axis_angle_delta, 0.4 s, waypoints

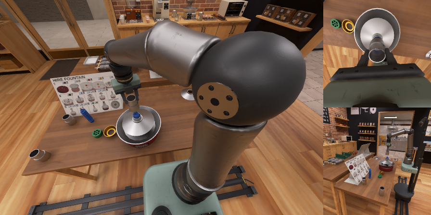R 394 225 325, 0 0 -100, 26 -97 0, 46. Base. Camera 8 138 710, 63 -10 -77, -16 -99 0

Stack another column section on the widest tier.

position: -0.2 -0.1 -1.7; rotation: 0.27 0.91 -0.31 0.1; gripper: 3.6
base: 0.0 0.0 0.0
